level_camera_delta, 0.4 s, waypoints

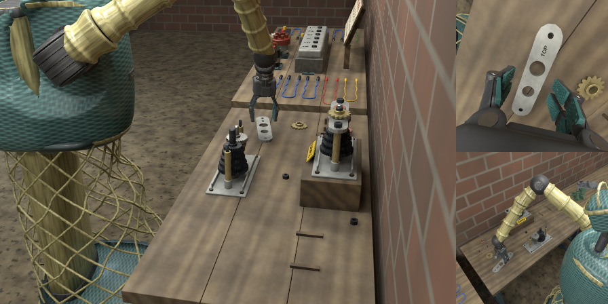R 115 726 1761, -2 100 0, 100 2 6, 72. Base. Camera 784, -1 44 90, 100 3 0

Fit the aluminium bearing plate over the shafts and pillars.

R501513506501506499500 B500500500
